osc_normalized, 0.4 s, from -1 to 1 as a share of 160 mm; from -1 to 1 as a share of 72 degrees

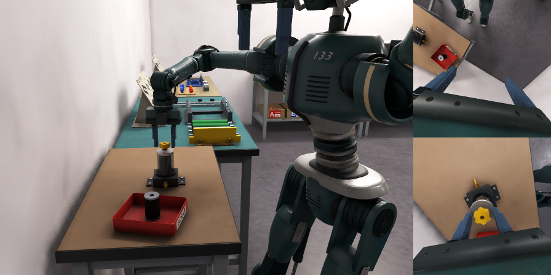R 400 -339 142, 0 -1 -100, -87 50 0, 47. L 377 177 487, 0 0 -100, 0 100 0, 110. Base. Camera 744 728 527, -40 -86 -31, -91 42 0

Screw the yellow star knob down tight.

[-0.004, 0.012, -0.012, 0.000, 0.000, 0.552, 0.15, 0.000, 0.000, 0.000, 0.000, 0.000, 0.000, -1.00, 0.000, 0.000, 0.000]
